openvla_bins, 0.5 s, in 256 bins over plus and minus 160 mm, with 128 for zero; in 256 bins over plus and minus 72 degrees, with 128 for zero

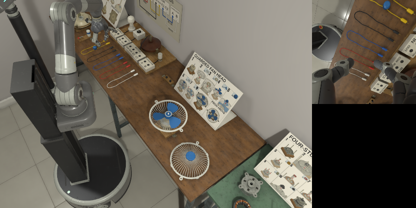R -373 -434 1779, 0 60 80, 50 -69 52, 48, tips 0 -37 176, 30 124 157, 0 35 178, -30 124 157. Base. Camera 1388, 0 -60 -80

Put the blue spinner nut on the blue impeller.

77 80 191 128 116 111 80 128 128 128 128 128 128 128 128 128 128 128 128 128 128 128
